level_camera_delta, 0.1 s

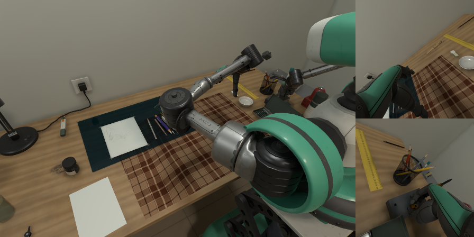R 585 692 910, 0 100 0, 44 0 90, 9, tips 15 35 124, 24 58 125, 6 59 125, -10 40 61, -21 40 55. L 223 510 748, 0 100 0, 48 0 -88, 96, tips 15 12 123, 21 -106 124, 4 -106 125, -13 -107 122, -28 -104 102. Base. Camera 738, 1 68 73, 100 -1 0

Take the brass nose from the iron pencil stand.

R500498500500500500491t502517494i498493498m500490495r500500498l500501498 L500500500 B500500500
